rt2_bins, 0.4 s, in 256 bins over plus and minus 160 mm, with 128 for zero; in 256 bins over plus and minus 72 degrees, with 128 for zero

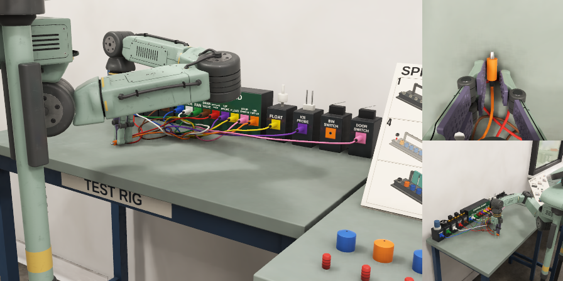R 537 166 22, -4 -1 -100, 2 100 -1, 18. Base. Camera -339 -953 394, 72 65 -26, 67 -74 1

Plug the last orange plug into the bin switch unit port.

0 128 128 128 129 128 128 237 128 128 128
